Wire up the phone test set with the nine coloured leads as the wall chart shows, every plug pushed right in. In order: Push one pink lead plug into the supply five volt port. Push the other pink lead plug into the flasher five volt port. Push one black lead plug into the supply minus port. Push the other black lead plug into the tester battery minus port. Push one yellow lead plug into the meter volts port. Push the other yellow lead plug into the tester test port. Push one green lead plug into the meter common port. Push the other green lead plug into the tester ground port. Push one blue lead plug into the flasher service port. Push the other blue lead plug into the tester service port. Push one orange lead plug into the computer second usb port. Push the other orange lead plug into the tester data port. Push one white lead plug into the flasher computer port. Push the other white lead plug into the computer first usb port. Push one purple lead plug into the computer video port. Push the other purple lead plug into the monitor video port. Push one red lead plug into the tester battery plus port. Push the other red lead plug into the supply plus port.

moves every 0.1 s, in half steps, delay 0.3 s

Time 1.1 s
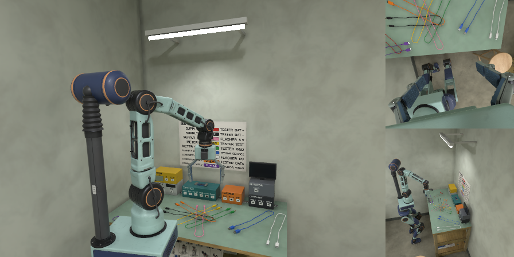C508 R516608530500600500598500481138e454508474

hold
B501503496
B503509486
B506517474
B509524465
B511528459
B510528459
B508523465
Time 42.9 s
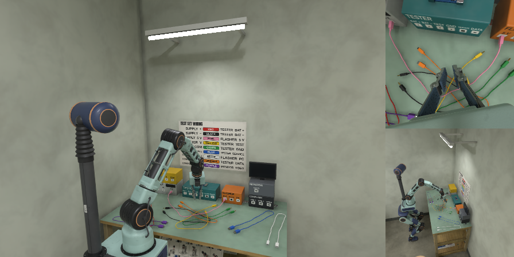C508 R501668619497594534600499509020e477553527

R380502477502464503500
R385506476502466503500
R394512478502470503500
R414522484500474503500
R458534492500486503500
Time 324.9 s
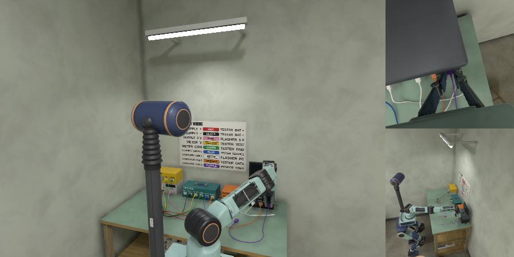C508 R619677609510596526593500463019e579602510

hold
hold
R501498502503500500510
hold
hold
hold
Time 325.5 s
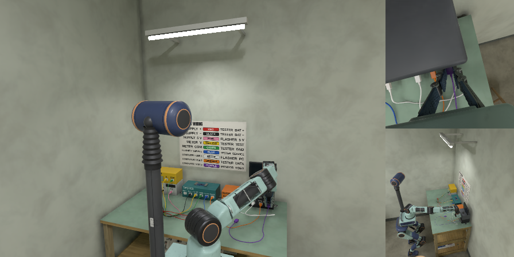C508 R619677609511596527593500463019e580601509

R499496496
R495480486
R483460472500502500500
R460450455500504500500
R430454443502506499500
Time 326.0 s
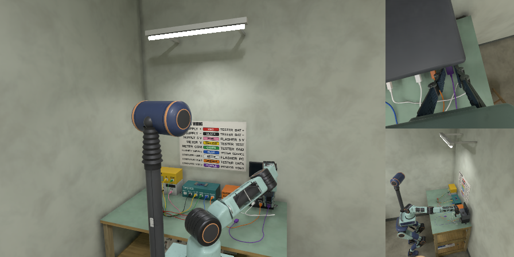C508 R619677609510595528593501463029e580601508

R405472443503510498500
R390492446504512499500
R383502447503512500500e461416460
R384502446503512500500e449420471
R385502447503512500500e443426479
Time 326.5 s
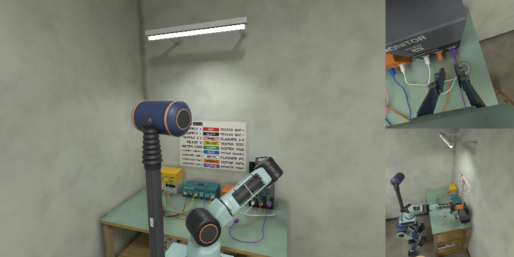C508 R605666598514594530591500458029e580581493

R387504449503512500500
R392510452503512500500
R412520459503510500500
R448532475
R481534492
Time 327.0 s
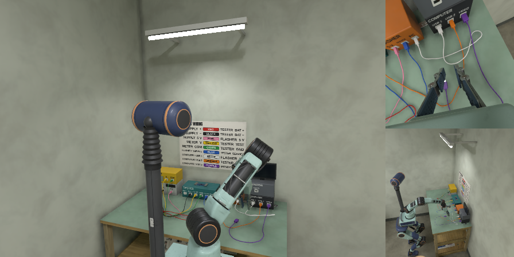C508 R570667583520592533585500447029e562557485

R497526500498500501500
Re514510505
hold
hold
hold
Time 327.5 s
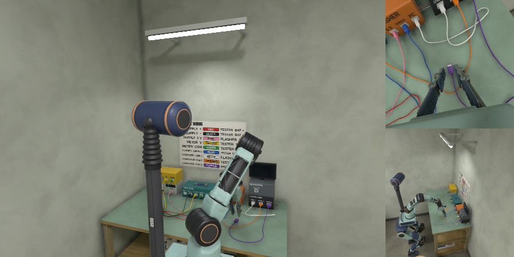C508 R561674579521592533583501445029e560556488

hold
R500526500e513516510
R500548500500498500500e532536518
R498550501e532538518
R500536500e525530513
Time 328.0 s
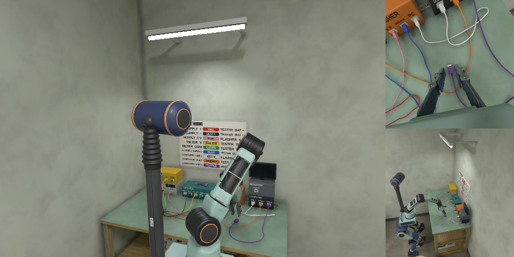C508 R561674579521592533583501444029e560556488

R499520498e515518506
R502506499500500500471
hold
hold
hold
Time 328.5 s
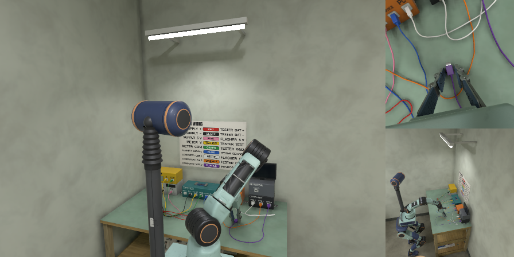C508 R561684579521592533584501445029e567564491

hold
hold
R500496500
R500478500
R501456502
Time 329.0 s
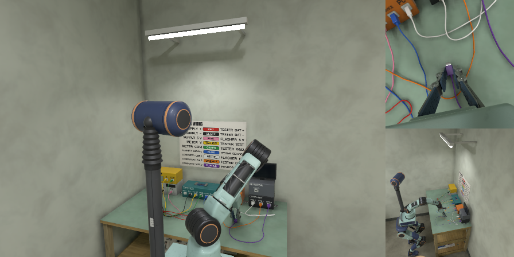C508 R561684579521592533584501445019e567564491

R515434513500498500500
R537420527500494500500
R560428545498490501500
R575446558500486500500
R584456566500484500500
